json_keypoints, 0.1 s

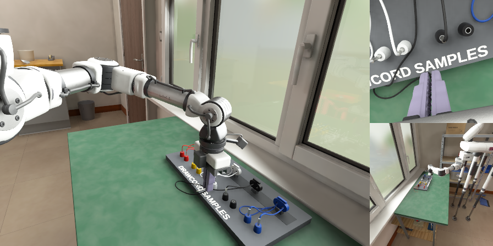R 671 -54 64, -1 1 -100, -18 -98 -1, 4. Base. Camera 319 -412 452, 55 75 -37, 81 -58 3
{"arm": {"points": [672.3, -55.0, 184.0, 673.6, -42.3, 64.1, 669.4, -65.5, 63.9]}, "base": [0.0, 0.0, 0.000]}

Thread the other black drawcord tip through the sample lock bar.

{"arm": {"points": [721.2, -63.6, 181.0, 722.1, -53.5, 61.0, 719.3, -73.7, 61.0]}, "base": [0.0, 0.1, 0.000]}
